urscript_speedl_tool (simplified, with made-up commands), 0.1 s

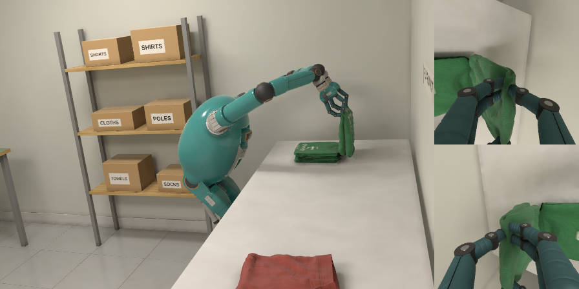R 563 548 2280, 50 85 -17, -80 53 28, 3, tips 0 -10 143, 12 10 144, -12 11 145. L 611 548 2414, 51 84 -17, 79 -54 -29, 2, tips 0 10 143, 12 -9 145, -12 -10 145. Base. Camera 809, -3 27 96, 99 11 0

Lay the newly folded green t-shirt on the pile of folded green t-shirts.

right: speedl(in_tool([0.004, 0.068, 0.009, 0.00, 0.00, 0.00]), a=5)
right: rq_move(255)
right: set_thumb([0.000, 0.000, 0.000])
right: set_index([0.000, 0.000, 0.000])
right: set_middle([0.000, 0.000, 0.000])
left: speedl(in_tool([0.003, -0.067, 0.010, 0.00, 0.00, 0.00]), a=5)
left: rq_move(255)
left: set_thumb([0.000, 0.000, 0.000])
left: set_index([0.000, 0.000, 0.000])
left: set_middle([0.000, 0.000, 0.000])
set_base([0.000, 0.000, 0.00])
